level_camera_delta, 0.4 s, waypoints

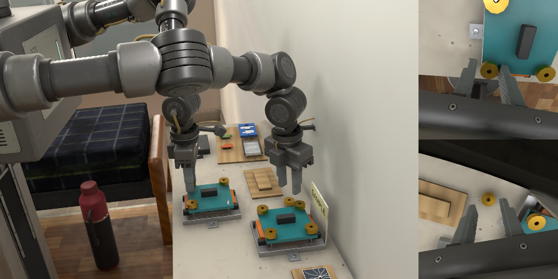R 151 534 808, 5 100 4, 59 0 -81, 34. L -89 534 850, 0 100 0, -6 0 -100, 33. Camera 592, -4 44 90, 100 8 0

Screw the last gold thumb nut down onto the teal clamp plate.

R500500500 L499499500500398500500
